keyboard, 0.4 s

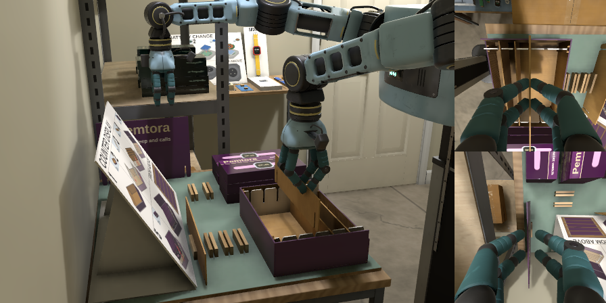R -177 283 1227, 0 100 0, 22 0 -97, 15, tips 19 -16 131, 19 15 130, -19 15 131, -19 -15 131. L 143 369 844, 0 100 0, -98 0 -22, 0, tips 19 6 131, 19 -7 131, -19 -7 131, -19 6 131. Base. Camera 525, -1 34 94, 100 2 0

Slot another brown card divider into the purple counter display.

L> d1 f27
